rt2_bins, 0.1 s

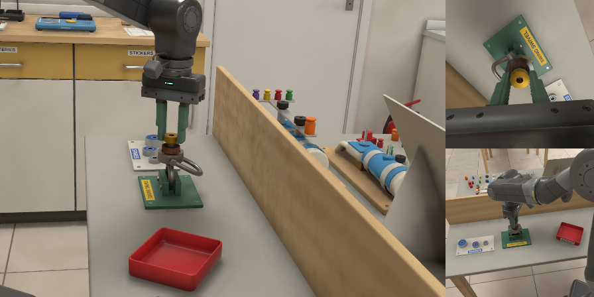R 502 -182 121, 0 0 -100, -8 100 0, 29. Camera -522 -662 493, 89 32 -33, 36 -93 7

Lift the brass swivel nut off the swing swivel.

0 128 128 128 128 128 171 255
